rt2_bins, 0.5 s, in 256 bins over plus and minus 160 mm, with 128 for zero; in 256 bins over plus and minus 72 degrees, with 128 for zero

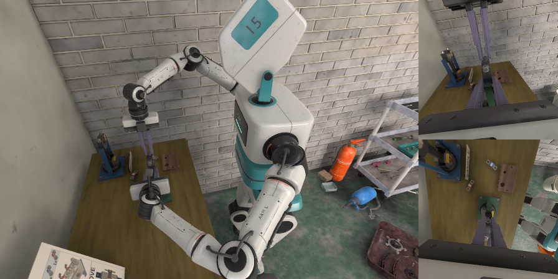R 519 -38 1072, -1 6 -100, -99 -13 0, 13. L 510 26 1014, 13 -93 -35, -99 -14 0, 23. Base. Camera 329 669 1648, -8 -79 -61, -99 11 -2

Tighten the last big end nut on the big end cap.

0 128 128 128 127 130 101 205 128 128 128 128 128 128 255 128 128 128
